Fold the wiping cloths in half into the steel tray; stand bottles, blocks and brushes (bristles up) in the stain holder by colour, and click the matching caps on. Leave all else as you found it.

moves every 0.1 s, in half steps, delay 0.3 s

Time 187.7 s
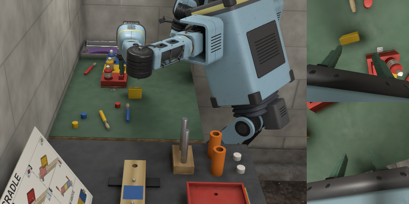C530 R521685702474597504516500599054e559640773 L478695656499600498408500538076e490642580

L514510485502466500500e523498483
L511508488502470500500
L508506492500478498500
L503504495500486498500
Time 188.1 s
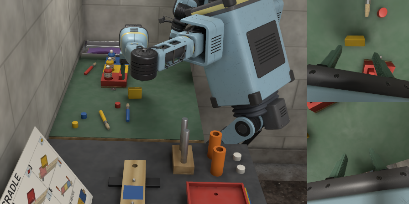C530 R521685702474597504516500599054e559640773 L481697653500600499401500511076e493643577

L500502498500492500500
hold
L500500500
hold
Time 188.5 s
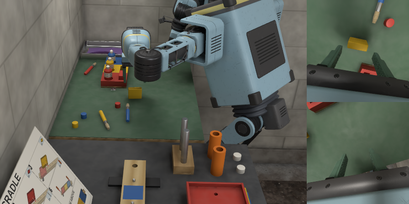C530 R522685702474597504516500599054e559640773 L482698651501600500400501494076e496642575

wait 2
L500504500
L500508500
L500516500500502500500
L500524500
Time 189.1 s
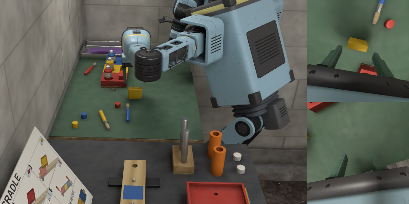C530 R522685702474597504516500599054e559640773 L482698651500600500400500492076e497642575

L500530498
L502530499
L502528499500502500500
L502524499
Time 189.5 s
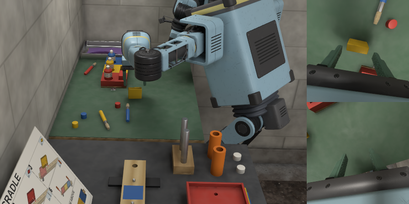C530 R522685702474597504516500599054e559640773 L482703651501600500400500493076e496642575

L502518500
L502512500
hold
hold
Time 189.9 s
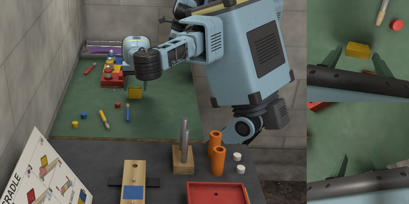C530 R522685702474597504516500599054e559640773 L483708650500600500400500494076e496642575

hold
L500500500500500500496
hold
L500500500500500500496
hold
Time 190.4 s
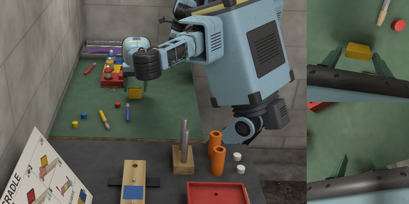C530 R522685702474597504516500599054e559640773 L483710650500600500400500494076e496642575

L500500500500500500496
hold
L500500500500500500496
hold
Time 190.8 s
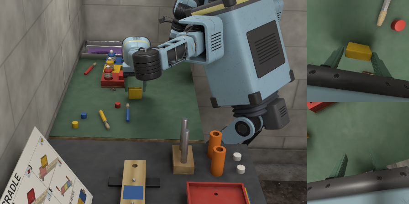C530 R522685702474597504516500599054e559640773 L483710650500600500400500494068e496642575

L500500498500500500496
hold
hold
hold
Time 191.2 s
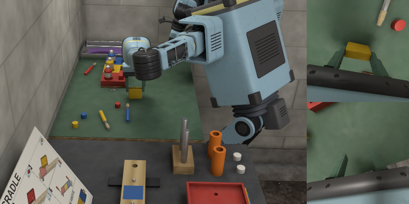C530 R521685702474597504516500599054e559640773 L483710651500600500400500494060e496642575

L500500500500500500496
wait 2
L500492502500502500500
L497482503500504500500
L495466505500506500500
L495454505500508500500
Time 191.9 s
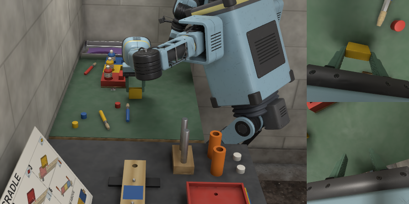C530 R521685702474597504516500599054e559640773 L483709650500600500400500494058e496642575

L497450505500510500500
L496450509500512500500
L491462520500520500500
L487476530500528500500
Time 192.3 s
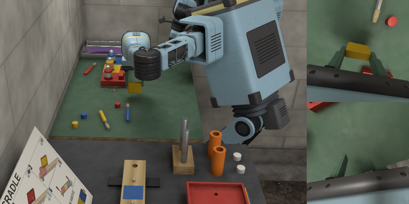C530 R521685702474597504516500599054e559640773 L482701651500600500400500500058e496642575

L487488538500532500500
L486494544500534500500
L485498546500536500500
L485498546500536500500
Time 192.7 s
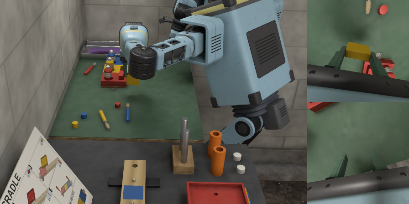C530 R522685702474597504516500599054e559640773 L480694656500600500401500517058e492642578

L486498544500536502500
L486496544500536502500
L486496544500536500500
L485498546500536500500e469496546
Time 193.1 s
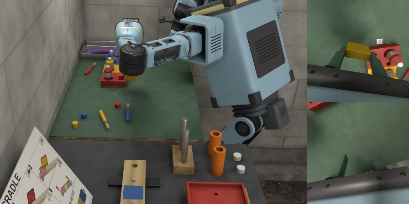C530 R521685702474597504516500599054e559640773 L477693666500600500409500542058e482643588

L485498546500536500500
L485496546502536500500
L487498544500536500500
L487498544500536500500
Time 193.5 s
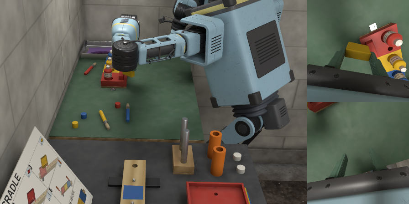C530 R521685702474597504516500599054e559640773 L474693676500600499425500566058e475644598

L487498546500536500500
L485498546500536500500
L487498544500536500500
L487500544502536500500
